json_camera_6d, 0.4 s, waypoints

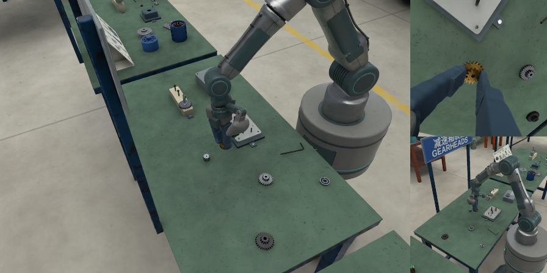R 78 25 1108, 16 77 62, 67 37 -64, 24. Base. Camera 1717, -6 -70 -72
{"arm": {"position": [0.078, 0.025, 1.108], "rotation": [0.723, -0.520, 0.455, 0.672, 0.374, -0.640], "gripper": 0.024}, "base": [0.000, 0.000, 0.000]}

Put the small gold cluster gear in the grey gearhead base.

{"arm": {"position": [0.135, -0.044, 1.153], "rotation": [0.696, -0.548, 0.464, 0.695, 0.351, -0.627], "gripper": 0.016}, "base": [0.000, 0.000, 0.000]}
